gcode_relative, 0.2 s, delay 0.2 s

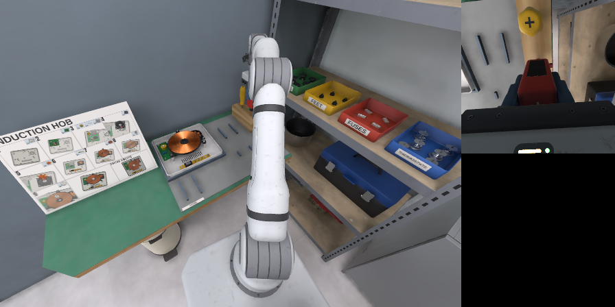R 666 -306 190, -1 0 -100, 13 -99 0, 42. Base. Camera -4 117 648, 60 -27 -75, -41 -91 0

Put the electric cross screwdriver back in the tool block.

G91 G1 X0.0 Y0.1 Z-1.5 A0.0 B0.0 C0.0 S20.5
